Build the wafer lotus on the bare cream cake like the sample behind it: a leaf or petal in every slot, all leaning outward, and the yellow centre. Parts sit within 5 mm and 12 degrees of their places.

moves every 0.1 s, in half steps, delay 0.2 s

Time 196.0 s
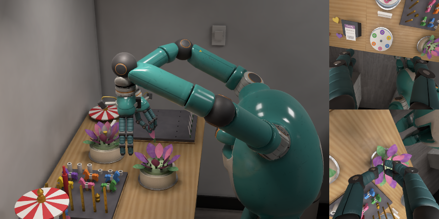C527 R481739672536593489573465441000t500491645i512508646m488508647e516670725 L472678557501600499502501600126t500575645i512426647m488426647e538653550

R492554474500502500500
R498538495e494512492
hold
hold
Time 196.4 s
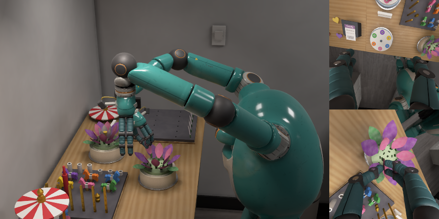C527 R479750664536593489571465439000t500491645i512508646m488508647e512676718 L472678558501600499502501600126t500575645i512426647m488426647e538653550

hold
hold
R497510508496504494500
R494516511493508489500
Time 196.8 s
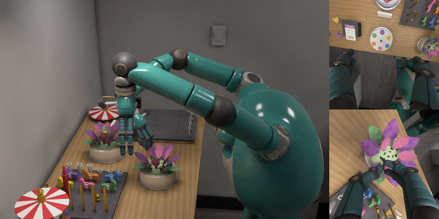C527 R479750664536593489571465439000t500491645i512508646m488508647e512676718 L472678557501600499502501600126t500575645i512426647m488426647e538653549

R494514506
R496508499499500497500
R498504495
R499506497
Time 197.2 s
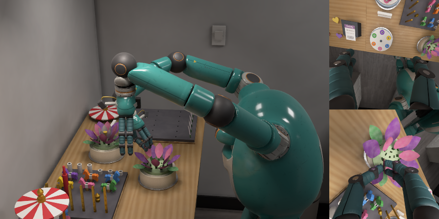C527 R478753665540590484567460438000t500491645i512508646m488508647e511680718 L472678558501600499502501600126t500575645i512426647m488426647e538653549

R499506497
R500506500497500501500
R503506503494500506500
R508508509488500511500
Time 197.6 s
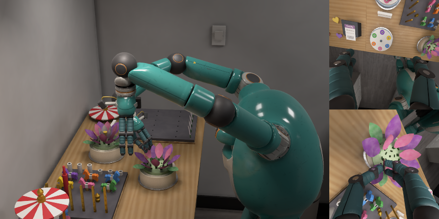C527 R477754665540590484567459438000t500491645i512508646m488508647e511681718 L472678558501600499502501600126t500575645i512426647m488426647e538653549

R511510512485500512500
R511512512485500512500
R506508506489500507500
hold
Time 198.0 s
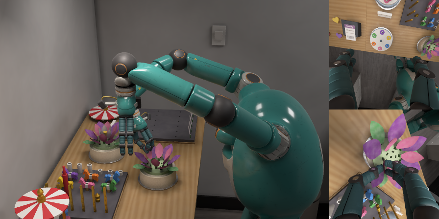C527 R479756667532591475571459442000t500491645i512508646m488508647e513679728 L472678558501600499502501600126t500575645i512426647m488426647e538653549

hold
hold
R500500500t500503499i500498499m500497499
Rt500501500i500499500m500499500
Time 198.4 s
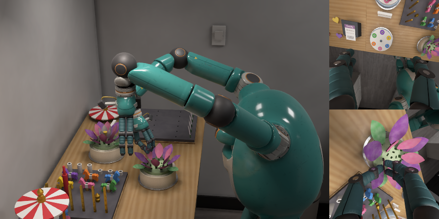C527 R479756667531591473571459443000t500491645i512508646m488508647e514679730 L472678557501600499502501600126t500575645i512426647m488426647e538653549

Rt500499500i500501500m500501500
Rt500498500i500502500m500502500
Rt500497500i500503500m500504500
Rt500495500i500504500m500505500
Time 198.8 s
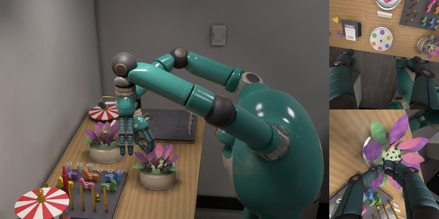C527 R479756667531591473571459443003t500489645i512509647m488510647e514679730 L472678558501600499502501600126t500575645i512426647m488426647e538653549

Rt500491500i500510500m500510500
Rt500492500i500509500
Rt500494500i500507500
hold
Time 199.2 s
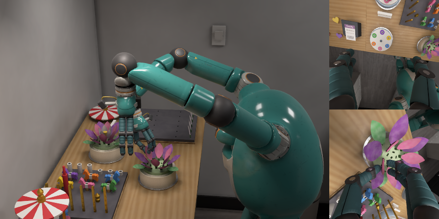C527 R479756667531591473571459443021t500480645i512518647m488519647e514679730 L472678558501600499502501600126t500575645i512426647m488426647e538653549

R500498500
R497488503
R494476506
R495464513
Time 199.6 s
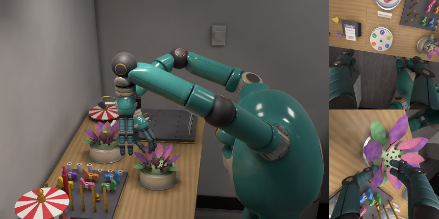C527 R479755667531591473571459443025t500479645i512520647m488520647e514679730 L472678558501600499502501600126t500575645i512426647m488426647e538653549

R502460526501498503500
R518474557502494507500
R539492590501490509500
R547502609503488510500
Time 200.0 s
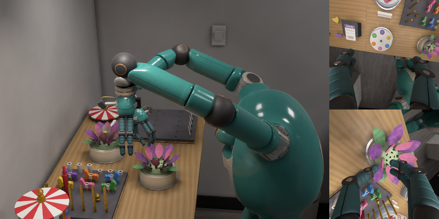C527 R480748674529592475573461444025t500479645i512520647m488520647e518674735 L472678557501600499502501600126t500575645i512426647m488426647e538653549

R548504614503488510500
R548504612503488510500e569488583
R548506612503486510500e575492578
R549504610505486510500
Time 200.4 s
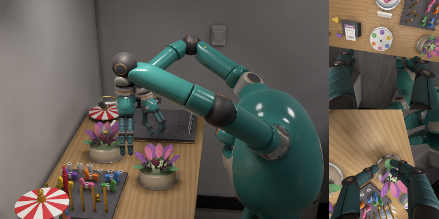C527 R491749699523595479581469450025t500479645i512520647m488520647e532671756 L472678558501600499502501600126t500575645i512426647m488426647e538653549

R548504612506486508500
R548504612504486508500
R548506612504486508500
R548504612506488508500
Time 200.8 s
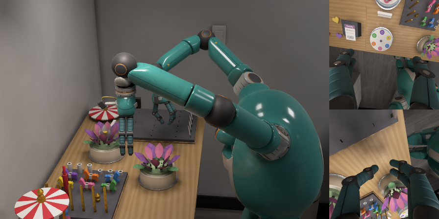C527 R501750724518597483588477459025t500479645i512520647m488520647e551673772 L472678558501600499502501600126t500575645i512426647m488426647e538653549

R548504612505488510500
R549504610505486510500
R549506610506486508500
R546506611506486508500
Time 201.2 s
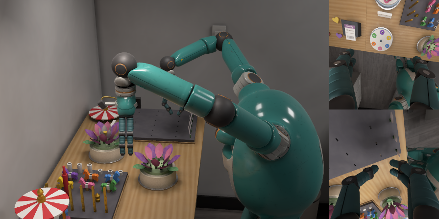C527 R512751749511599488593485467025t500479645i512520647m488520647e573680783 L472678558501600499502501600126t500575645i512426647m488426647e538653549

R546504611506486508500
R549504610506486506500e580542508
R549506610506486506500e575538503
R547510609506486508500e566532497
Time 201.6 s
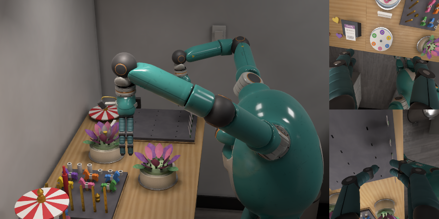C527 R522752774506600493597493476025t500479645i512520647m488520647e593688786 L472678558501600499502501600126t500575645i512426647m488426647e538653549

R546516607508488509500e557526494
R538536591506488506500e542522495
R530554572505490504500
R518556540503494503500
